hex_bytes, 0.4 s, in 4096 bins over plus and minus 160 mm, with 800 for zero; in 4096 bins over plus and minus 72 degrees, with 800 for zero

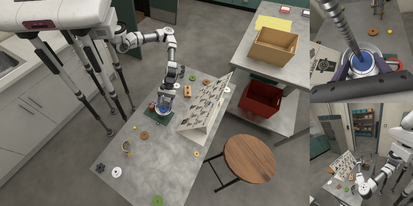R 18 812 495, -23 69 -68, -95 -1 31, 67. Base. Camera 928, -4 84 54, 100 5 0

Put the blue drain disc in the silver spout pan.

89280575F80080080063E800800800
